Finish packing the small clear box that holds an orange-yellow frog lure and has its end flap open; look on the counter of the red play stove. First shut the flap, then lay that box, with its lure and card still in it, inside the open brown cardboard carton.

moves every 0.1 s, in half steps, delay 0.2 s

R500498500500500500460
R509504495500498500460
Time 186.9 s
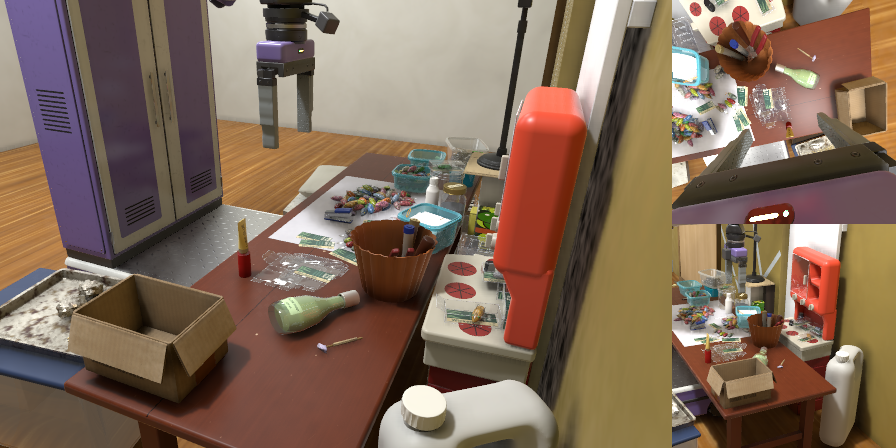C524 R485551449500600500461500408110e443486523

R520516485499498498460
R536530471499496496500
R551544457498492494500
R562552447497490492500
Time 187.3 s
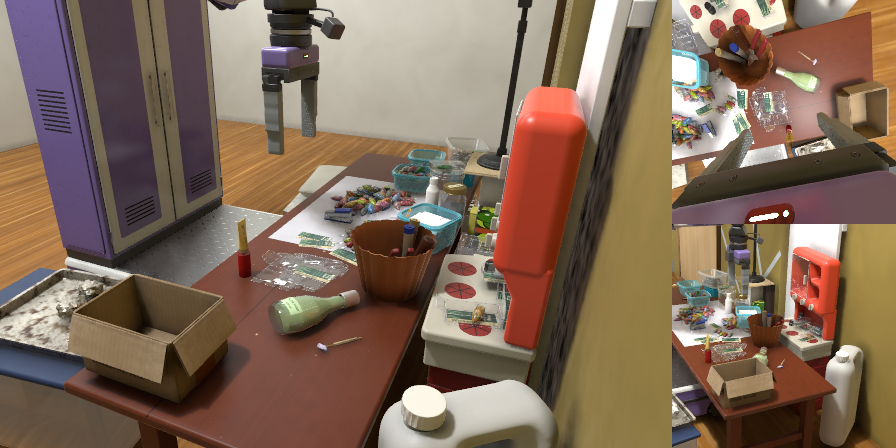C524 R488554446501600500462500407110e444487521

R567556443496490493460
R569558443495490491460
R570558445495490491460
R567558443496490493470
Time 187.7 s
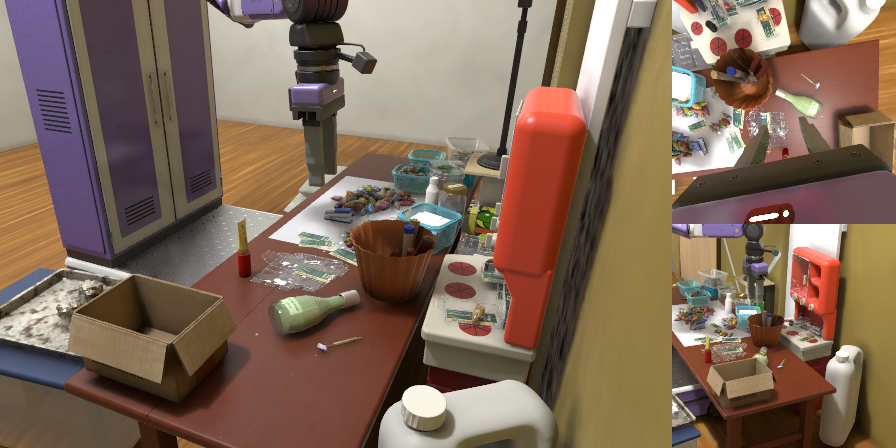C524 R502566435507600499470501405041e453492510

R567558443496490493500
R569556443495490491500
R570558446495492491500
R571558453496494495500
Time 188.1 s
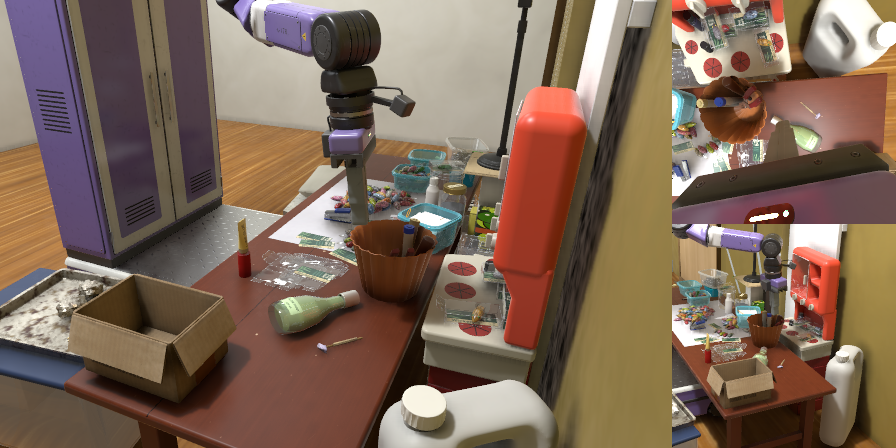C524 R517579422513599498477501403000e465496498

R571556461497494497500
R573554471
R571554480497500497500
R559544486
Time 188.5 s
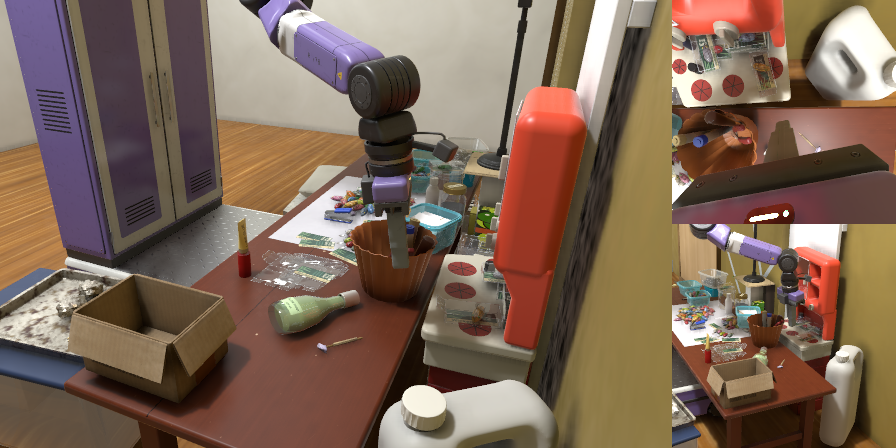C524 R533593413516599498482501402000e478495483

R540528488
R523514492
hold
hold
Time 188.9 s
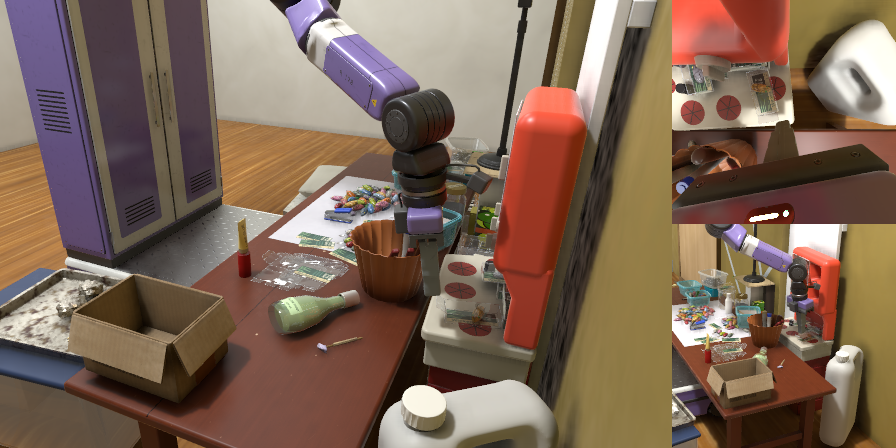C524 R544602411517598497482501402000e490494475

hold
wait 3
R501496502
hold
R500496500
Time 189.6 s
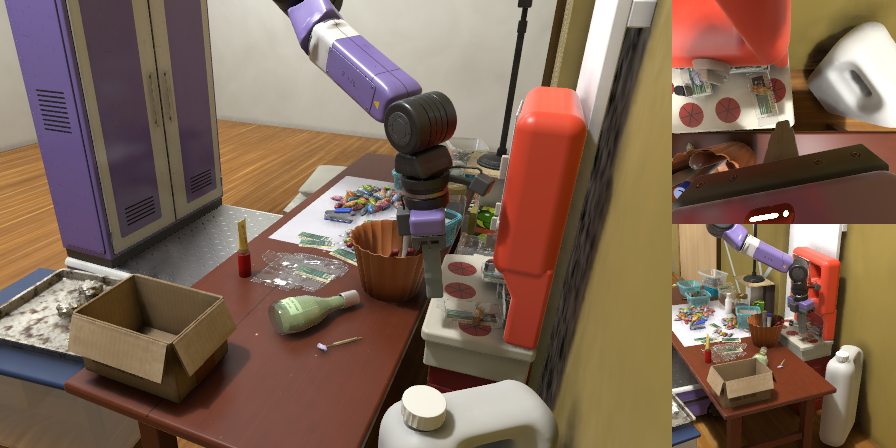C524 R545602410517598497482500402000e491494474

hold
hold
R501506516
R502516531500498500500
R501524534
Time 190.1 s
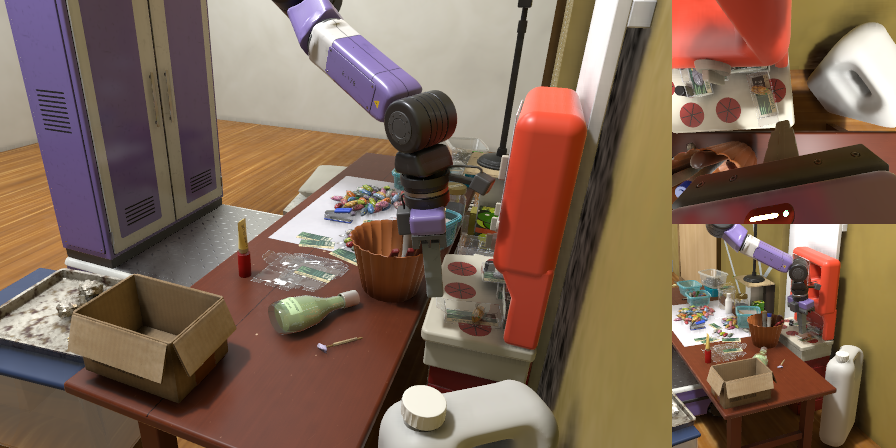C524 R545602411517598497482500402000e491494474

R499528528501498502500
R500532519
R501530508
R503528501
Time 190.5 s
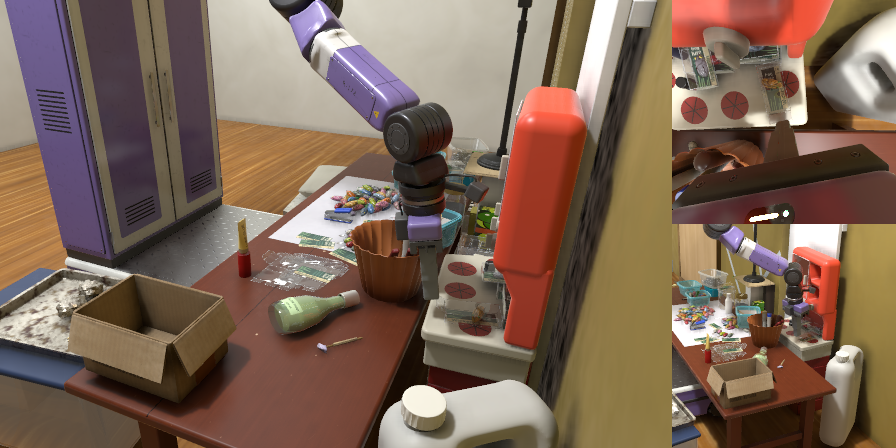C524 R545608417517599498483500401000e491496478

R508524499
R514512497
R516502499498502501500
R513498502498506501500
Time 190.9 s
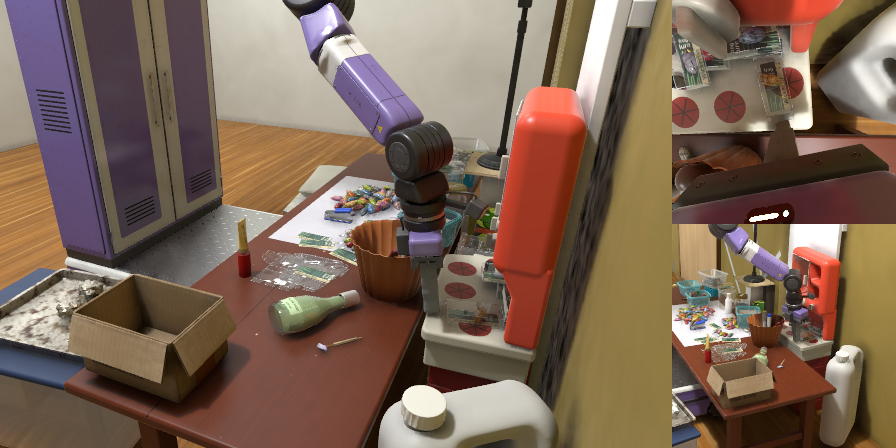C524 R546614418517599498483500401000e496496476

R511498507499510498500
R509498508499512498500
R509496508500512500500
R508498510500512500500
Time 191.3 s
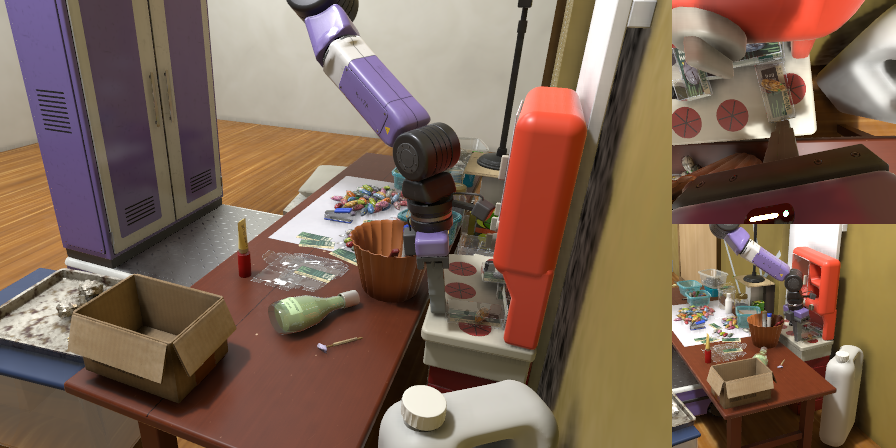C524 R549615418517599496478500402000e498496476

R508498510500512500500
R508498510500512500500
R507498508500510500500
R507498508500510500500
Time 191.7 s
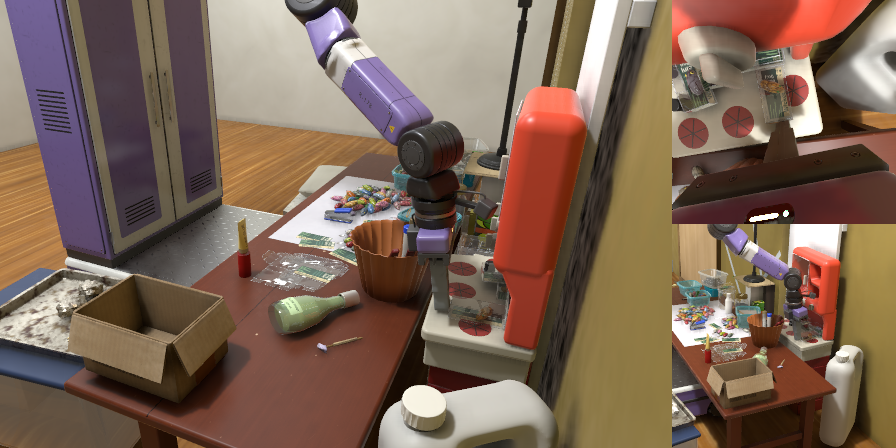C524 R551615420516599495469500405000e498498479

R506496506500510500500
hold
hold
hold
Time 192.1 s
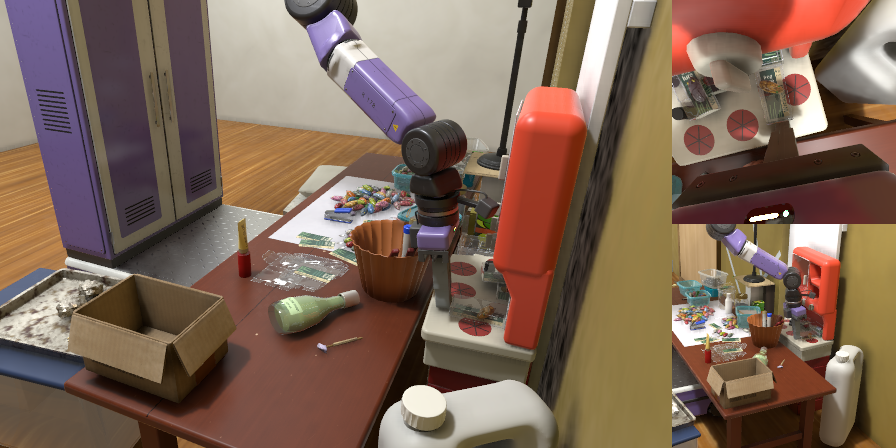C524 R552615422515599494462500407000e498499481

R496496501e496506514
R491490505
R491482505
R497474503499500498540
R506474500499500496540
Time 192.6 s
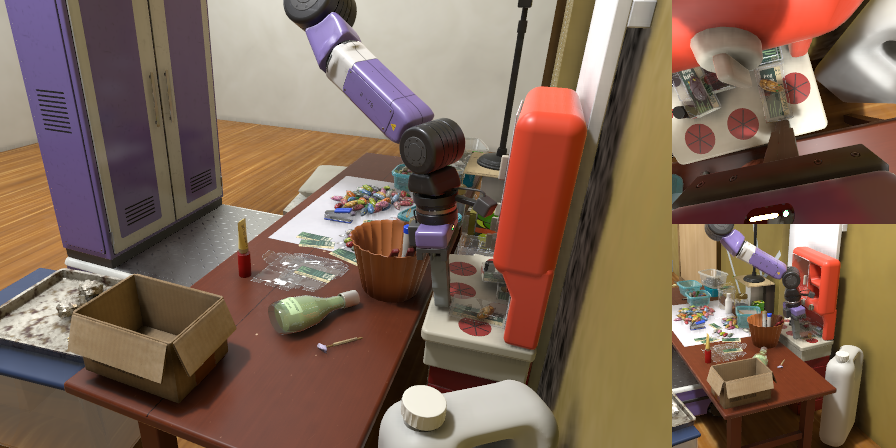C524 R551614422516599494462500407000e497500483

R517478494496500493540
R527484491494500487540
R530492490494500483540
R528496490495500487528
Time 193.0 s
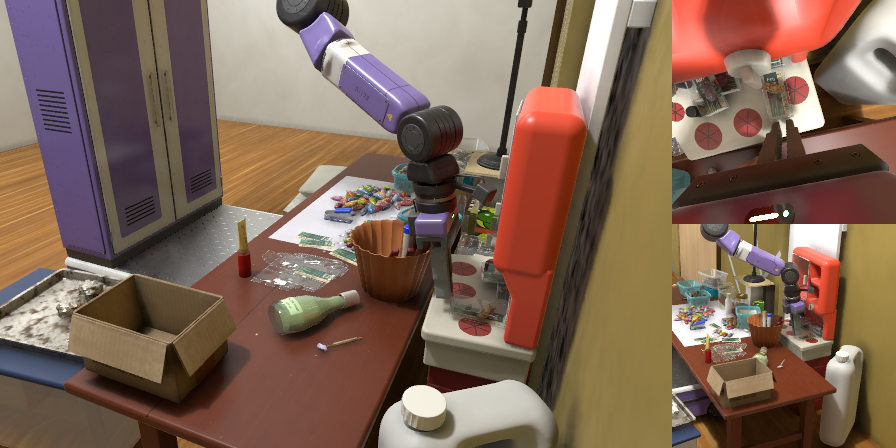C524 R553609422519598492462500407021e494501487

R521496493497500491500
hold
hold
R500498500
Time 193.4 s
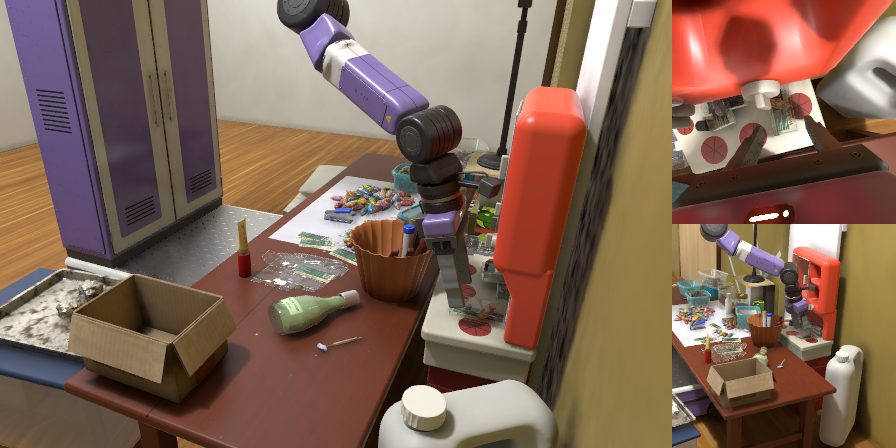C524 R558608420528595489462500407068e494501487

hold
R500500500
R503510501
R504520501
R504524501500502500500
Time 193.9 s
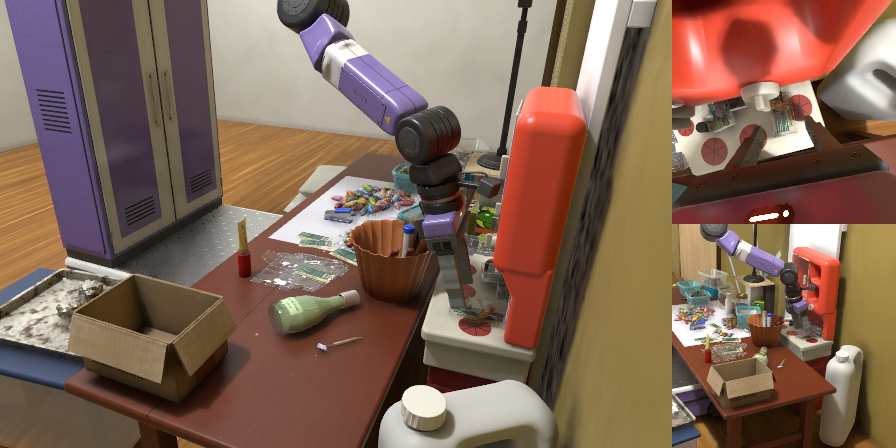C524 R559608420529595488462500407068e494501487

R502522499
R500512500
R500502500
hold
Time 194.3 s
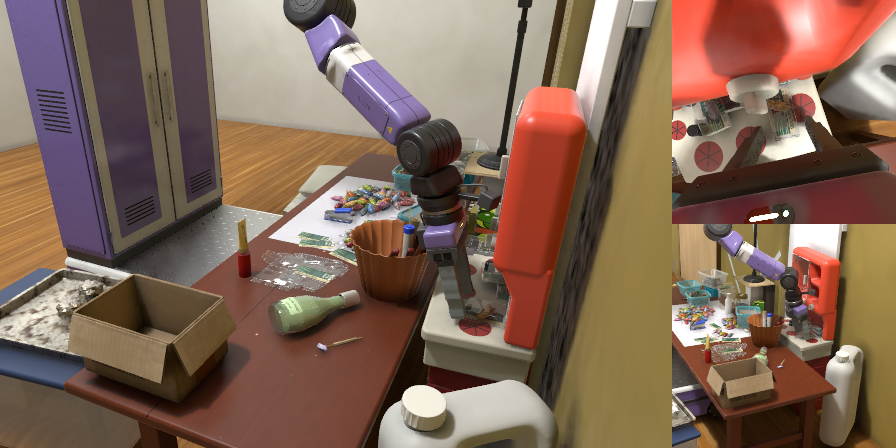C524 R559613420529595488461500408068e497501484

R500498500498500501472
hold
hold
hold
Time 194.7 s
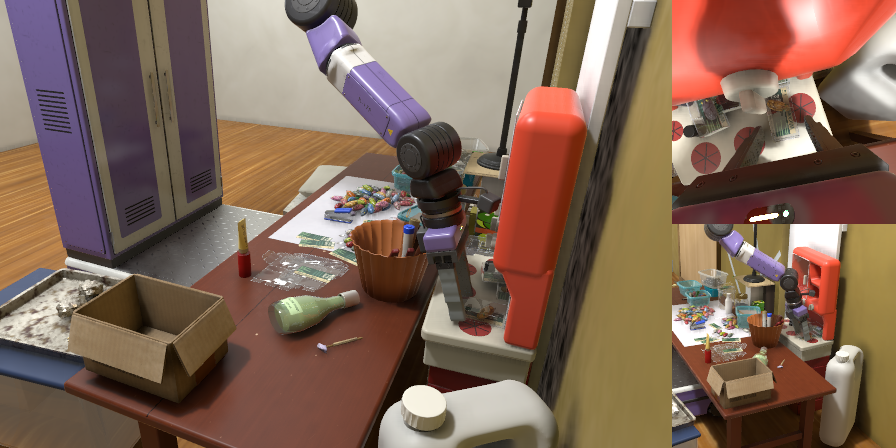C524 R559614420528595488461500408063e498501484

hold
hold
R494482502
R488464502
R472450499e466510537
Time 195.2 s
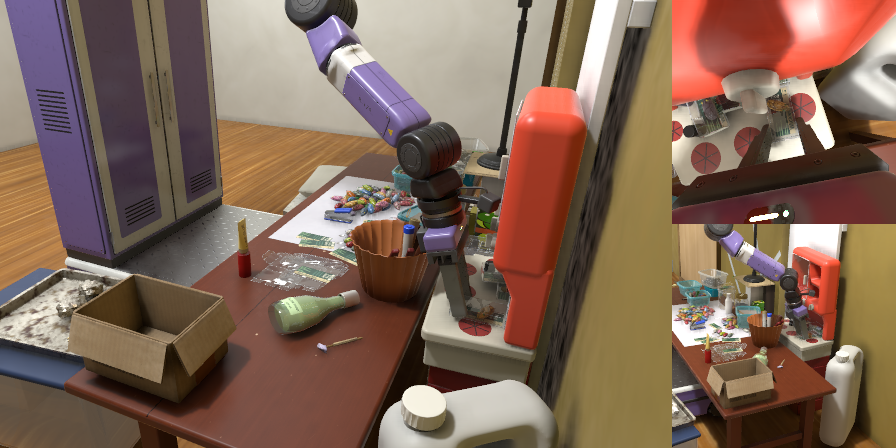C524 R559614420528595488461499408042e498501484

R459440497
R449428492502500499500
R440424491
R428432488
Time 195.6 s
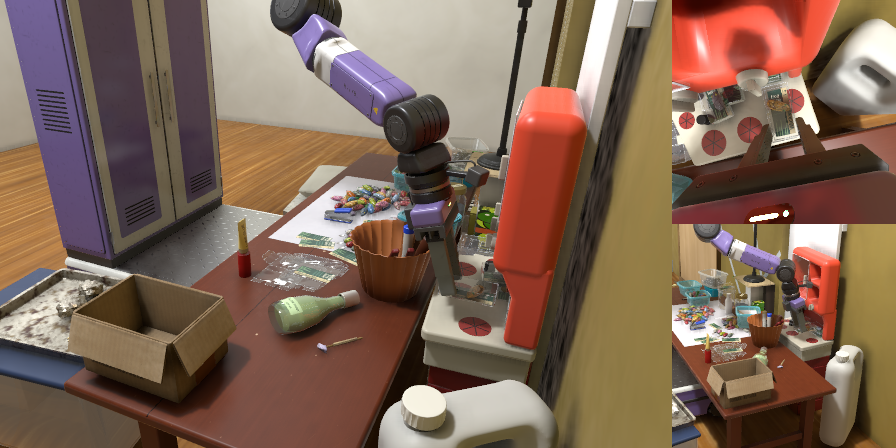C524 R552602419528595487461499408042e490503492

R420442487
R410458484e455490515
R403472482
R402480480
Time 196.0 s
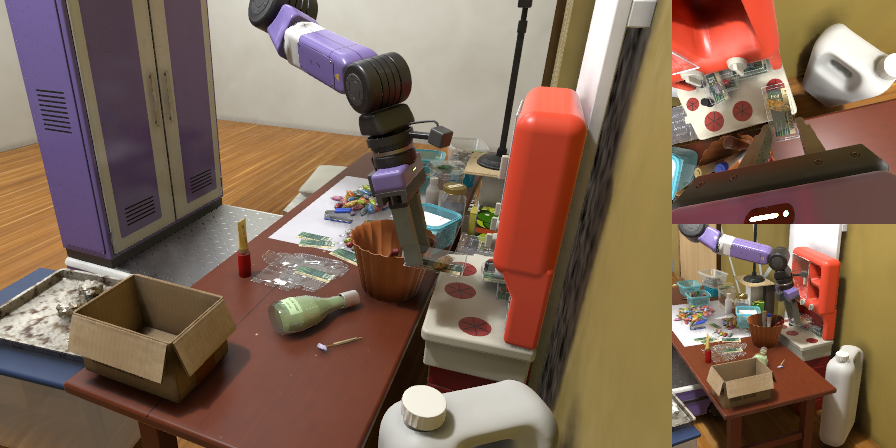C524 R536588416529595488461500408042e479502497

R402482480
R401486481
R401486481
R401484481
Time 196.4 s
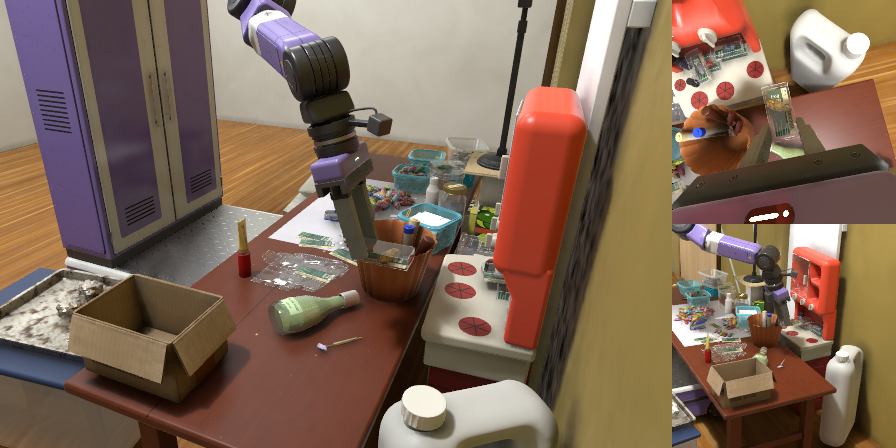C524 R514584412529595488461500408042e469498499

R401484481
R402486480
R402484480e472476486
R402484480
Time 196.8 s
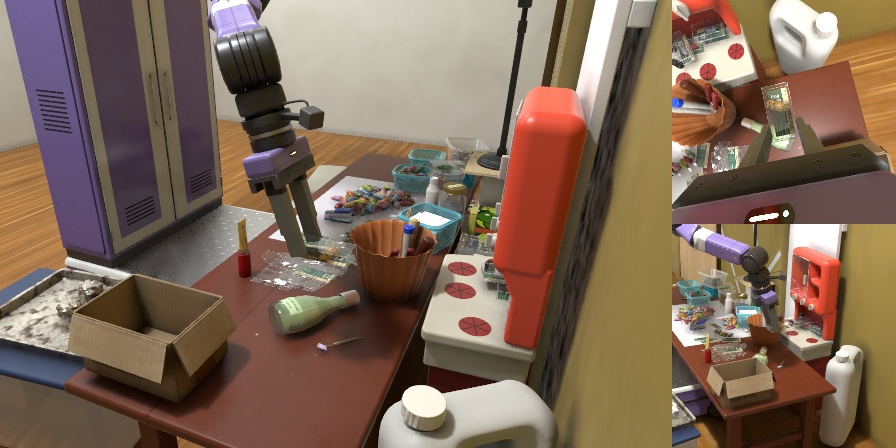C524 R492581408529595488461500408042e460493497

R401486483
R401486481
R402484480
R402484480
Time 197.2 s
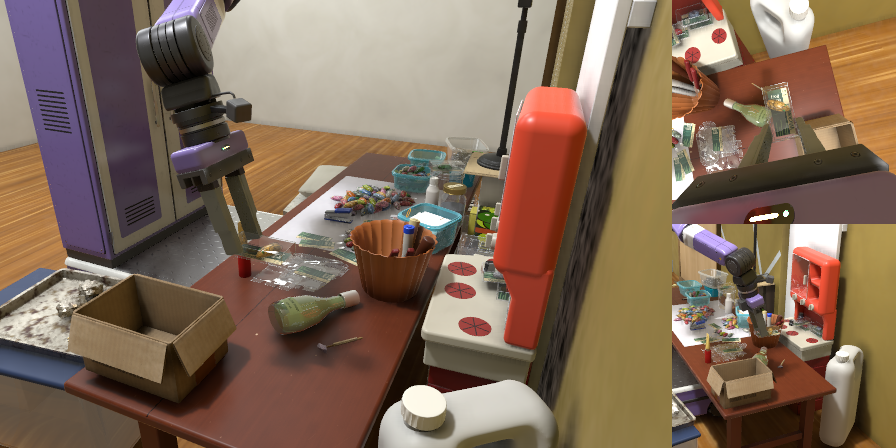C524 R470578404529595488461500408042e453487493

R403484482
R408484483
R416486484
R437490488
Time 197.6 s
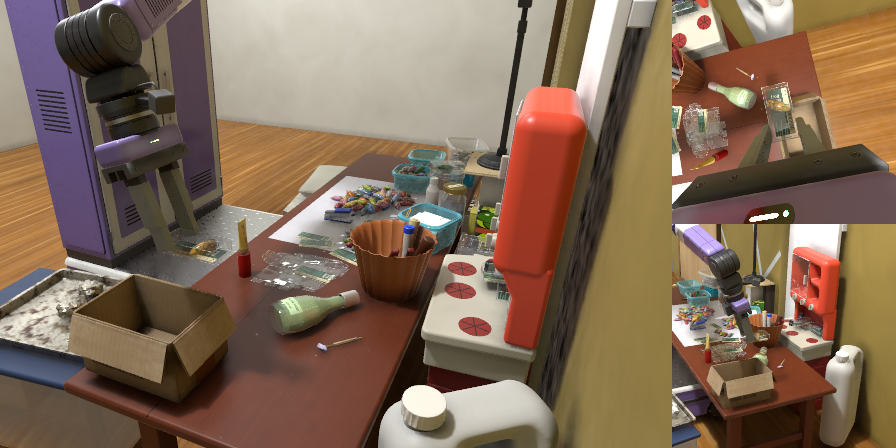C524 R448575399529595488461500408042e449478485

R459492493
R480496498
R494496500
hold
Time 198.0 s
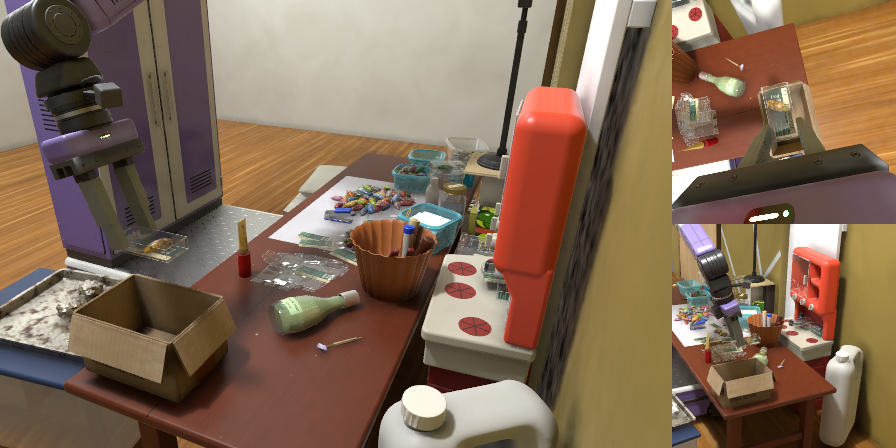C524 R436574397529595488461500408042e449471475

hold
hold
hold
R500504500e503508497
R500514500e503518497
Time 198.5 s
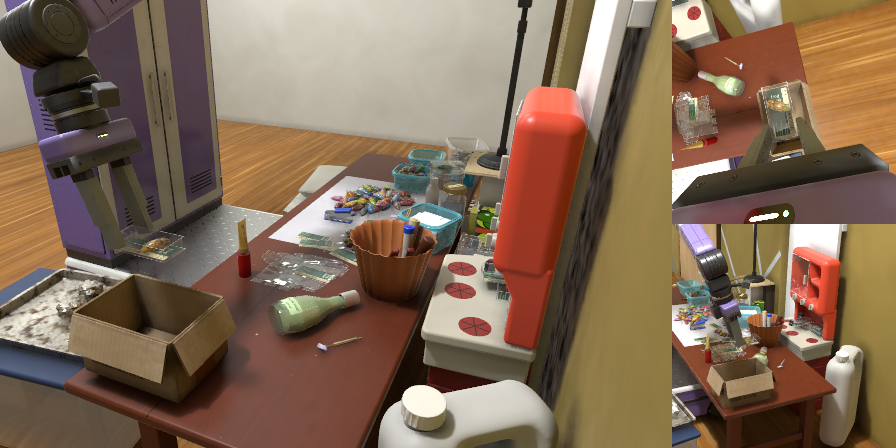C524 R436573397529595488461500408042e449471474

R501526502e502528499
R501534502e501534497
R501544502e509536489
R500542500e507534489
